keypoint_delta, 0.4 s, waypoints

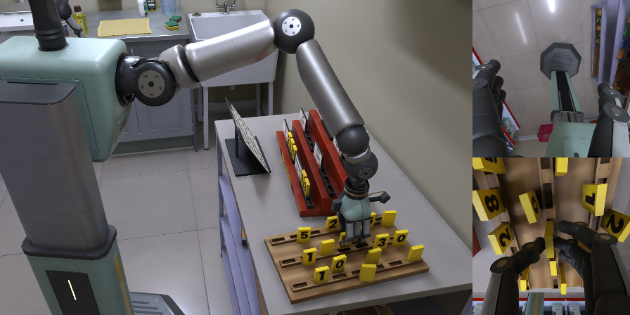R 295 804 785, 1 100 0, 26 0 -97, 6, tips 0 -15 145, 23 18 147, 0 9 146, -23 18 147. L -554 456 1289, 0 100 0, 100 0 -9, 126, tips 0 76 145, 23 -74 147, 0 -74 147, -23 -74 147. Base. Camera 890, 0 57 82, 100 0 0

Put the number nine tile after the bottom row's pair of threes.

R487433531509499493489499504t500505498i500501500m500491496r500501500 L499500500501500500501500500
